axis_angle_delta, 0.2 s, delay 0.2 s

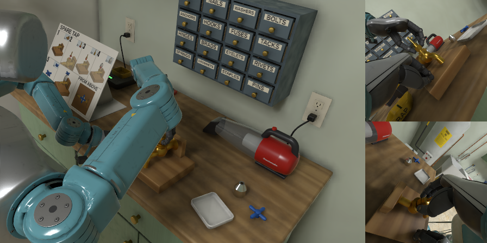R 520 -61 135, 0 0 -100, -23 -97 0, 21, tips 16 27 125, 24 62 125, 7 64 125. L 462 8 49, 42 -24 -87, -75 45 -48, 0, tips 16 -48 121, 25 -50 126, 6 -51 125. Base. Camera -94 -546 713, 69 47 -55, 62 -78 11

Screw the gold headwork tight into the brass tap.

right position: 0.0 0.1 -0.1; rotation: 0.29 0.52 0.80 0.3; gripper: 3.3; thumb: 0.0 -0.5 0.0; index: 0.0 0.9 0.0; middle: 0.0 0.5 0.0
left position: 0.0 0.1 -0.8; rotation: 0.32 0.93 0.17 1.0; thumb: 0.1 -0.9 -0.4; index: -0.4 0.9 -0.4; middle: -0.1 0.9 -0.4
base: 0.0 0.0 0.0
